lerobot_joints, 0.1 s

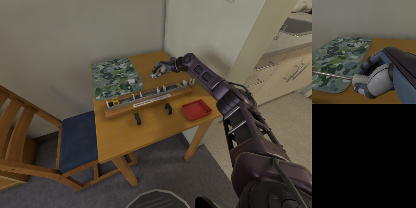R joints 70 39 -59 58 105 -47 9, 675 -160 836, 2 72 -70, 99 7 10, 15, tips 13 23 104, 19 50 105, 5 52 105, -9 36 47, -18 35 43. Torso joints 488. Base. Head -15 47. Camera 128 -23 1208, 66 -17 -73, -26 -97 0
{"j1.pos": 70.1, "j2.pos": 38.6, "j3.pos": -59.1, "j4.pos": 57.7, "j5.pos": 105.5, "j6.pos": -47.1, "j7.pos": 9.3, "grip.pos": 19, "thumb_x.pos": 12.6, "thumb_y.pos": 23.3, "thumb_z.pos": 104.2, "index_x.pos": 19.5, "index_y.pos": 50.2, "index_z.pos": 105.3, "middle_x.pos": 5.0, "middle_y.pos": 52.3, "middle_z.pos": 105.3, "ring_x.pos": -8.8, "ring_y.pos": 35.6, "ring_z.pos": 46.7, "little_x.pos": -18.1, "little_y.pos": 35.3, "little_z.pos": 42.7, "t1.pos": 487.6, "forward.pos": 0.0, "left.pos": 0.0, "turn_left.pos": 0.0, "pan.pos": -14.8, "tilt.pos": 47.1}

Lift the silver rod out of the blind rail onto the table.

{"j1.pos": 70.9, "j2.pos": 30.1, "j3.pos": -56.6, "j4.pos": 41.2, "j5.pos": 107.9, "j6.pos": -49.4, "j7.pos": -1.3, "grip.pos": 1, "thumb_x.pos": 14.4, "thumb_y.pos": 42.1, "thumb_z.pos": 97.7, "index_x.pos": 18.1, "index_y.pos": 41.0, "index_z.pos": 102.0, "middle_x.pos": 4.7, "middle_y.pos": 43.7, "middle_z.pos": 101.4, "ring_x.pos": -9.0, "ring_y.pos": 35.9, "ring_z.pos": 46.4, "little_x.pos": -17.7, "little_y.pos": 34.5, "little_z.pos": 43.6, "t1.pos": 487.7, "forward.pos": 0.0, "left.pos": 0.0, "turn_left.pos": 0.0, "pan.pos": -14.8, "tilt.pos": 47.1}
